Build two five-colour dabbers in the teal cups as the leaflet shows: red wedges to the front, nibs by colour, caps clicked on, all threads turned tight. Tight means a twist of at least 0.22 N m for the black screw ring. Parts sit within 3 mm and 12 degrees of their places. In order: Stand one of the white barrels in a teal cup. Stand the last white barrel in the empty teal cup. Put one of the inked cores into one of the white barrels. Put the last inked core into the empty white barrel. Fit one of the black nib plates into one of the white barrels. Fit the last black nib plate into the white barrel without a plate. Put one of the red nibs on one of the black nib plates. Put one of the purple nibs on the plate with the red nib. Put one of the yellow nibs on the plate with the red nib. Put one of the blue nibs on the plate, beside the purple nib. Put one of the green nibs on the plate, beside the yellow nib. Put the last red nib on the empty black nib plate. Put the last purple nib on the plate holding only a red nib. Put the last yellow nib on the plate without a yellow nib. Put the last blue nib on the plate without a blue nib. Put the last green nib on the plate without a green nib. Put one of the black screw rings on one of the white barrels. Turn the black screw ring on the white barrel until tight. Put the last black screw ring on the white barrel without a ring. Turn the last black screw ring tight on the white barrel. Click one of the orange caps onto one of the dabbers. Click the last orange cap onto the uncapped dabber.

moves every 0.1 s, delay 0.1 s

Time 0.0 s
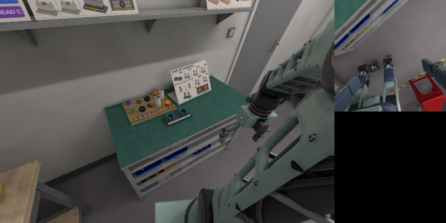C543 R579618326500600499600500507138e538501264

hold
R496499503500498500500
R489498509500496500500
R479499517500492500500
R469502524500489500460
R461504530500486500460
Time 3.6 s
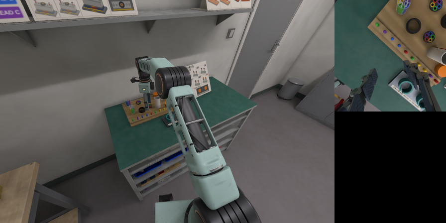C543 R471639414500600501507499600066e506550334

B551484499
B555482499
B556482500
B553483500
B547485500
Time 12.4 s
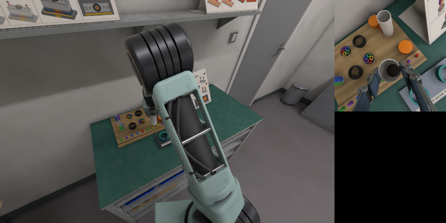C543 R482646394496590543600502506046e499521304

R537497484499532499500
R541498489499533498500
R543499493499532498500
R544500497499531499500
R545501499499530499500
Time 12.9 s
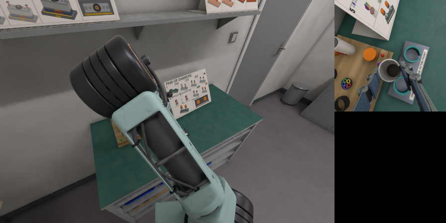C543 R503644387521591537585501448046e484524293

R541503501500525499500
R534504503500520499500
R525506503500515499500
R515507502499509499500
R507504501
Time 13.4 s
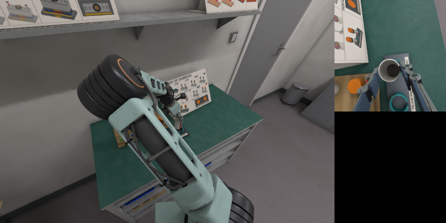C543 R521646388534591525559500419046e478532299

R502501500500501500500
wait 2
R500500500
hold
R501501499
R502503499
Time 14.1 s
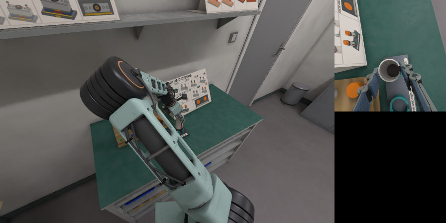C543 R523646388535590524557500418046e478534301

R502504498
R502505498501500500500
R501505499
R500506500
R500506500
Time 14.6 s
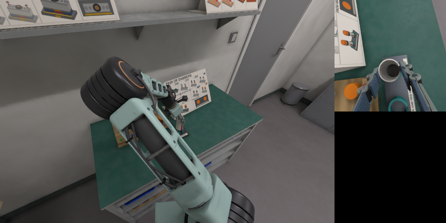C543 R523649387535590525557501418046e478534301

R500506501
R501505500
R500505500
R500506500
R500507500
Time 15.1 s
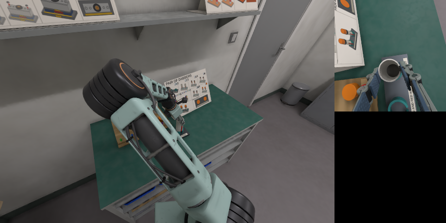C543 R523652387535590525557501418046e477535303

R500506500
R500506500
R500506500
R501505500
R501505500
